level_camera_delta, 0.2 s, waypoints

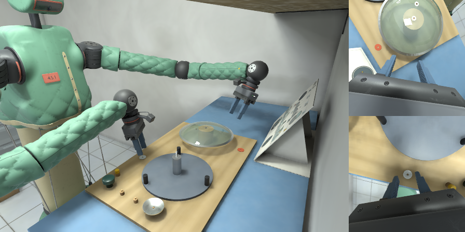R -145 451 725, 20 98 -3, -13 0 -99, 43. L 270 376 887, -41 91 -11, -26 0 97, 57. Base. Camera 1325, -1 39 92, 100 3 0

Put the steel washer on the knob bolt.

R502508499 L500500500 B500500500
